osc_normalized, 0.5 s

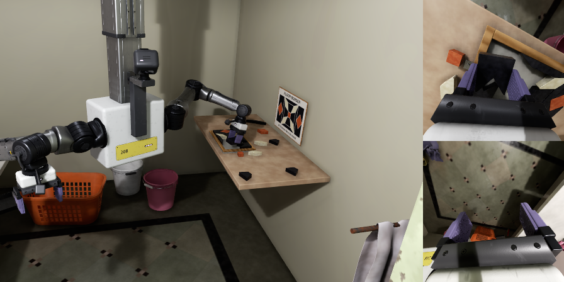R 379 -492 1047, 0 0 -100, 0 -100 0, 94. L 87 632 888, -5 -27 -96, -98 21 0, 58. Base. Camera 1346 -709 1636, -68 63 -39, 66 75 6

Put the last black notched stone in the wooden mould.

[0.000, 0.000, 0.000, 0.000, 0.000, 0.000, -1.00, -0.066, -0.056, -0.061, 0.004, 0.001, -0.336, -0.04, 0.000, 0.000, 0.000]
